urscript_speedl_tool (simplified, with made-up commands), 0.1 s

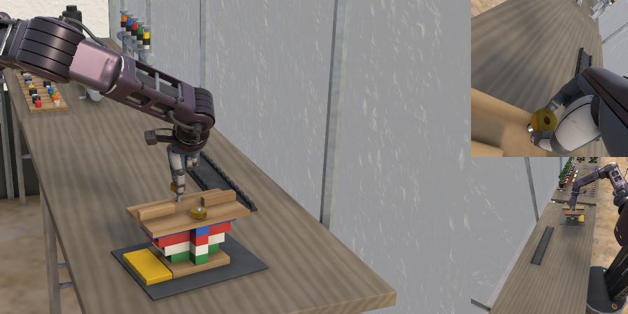R -99 533 1260, 0 100 0, -26 0 96, 13, tips 12 21 104, 12 56 105, 6 38 53, -9 36 47, -18 35 43. Base. Camera 676, 1 35 94, 100 -2 0

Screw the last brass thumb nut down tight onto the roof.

speedl(in_tool([0.000, 0.002, 0.024, 0.00, 0.00, 0.00]), a=5)
rq_move(255)
set_thumb([0.000, 0.000, 0.000])
set_index([0.000, 0.000, 0.000])
set_middle([0.000, 0.000, 0.000])
set_ring([0.000, 0.000, 0.000])
set_little([0.000, 0.000, 0.000])
set_base([0.000, 0.000, 0.00])
